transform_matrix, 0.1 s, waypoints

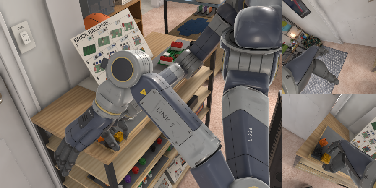R 484 103 37, 1 0 -100, 93 -37 1, 46, tips 15 16 125, 24 76 125, 6 77 125, -10 40 66, -21 39 60. L 402 411 296, 0 0 -100, -82 -57 0, 96, tips 15 12 123, 21 -106 124, 4 -106 125, -13 -107 122, -28 -104 102. Base. Camera 144 747 755, 27 -75 -60, -96 -28 -9
right matrix: 0.370 0.929 0.006 0.484 0.929 -0.370 0.000 0.103 0.002 0.005 -1.000 0.037; gripper: 0.046; thumb: 0.015 0.016 0.125; index: 0.024 0.076 0.125; middle: 0.006 0.077 0.125; ring: -0.010 0.040 0.066; little: -0.021 0.039 0.060
left matrix: 0.565 -0.825 0.003 0.402 -0.825 -0.565 -0.001 0.411 0.003 -0.002 -1.000 0.296; gripper: 0.096; thumb: 0.015 0.012 0.123; index: 0.021 -0.106 0.124; middle: 0.004 -0.106 0.125; ring: -0.013 -0.107 0.122; little: -0.028 -0.104 0.102
base: 0.000 0.000 0.000

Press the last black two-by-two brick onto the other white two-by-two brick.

right matrix: 0.368 0.930 0.005 0.484 0.930 -0.368 0.001 0.103 0.003 0.004 -1.000 0.032; gripper: 0.040; thumb: 0.015 0.019 0.125; index: 0.024 0.073 0.125; middle: 0.006 0.073 0.125; ring: -0.010 0.041 0.066
left matrix: 0.565 -0.825 0.003 0.402 -0.825 -0.565 -0.001 0.411 0.002 -0.002 -1.000 0.296
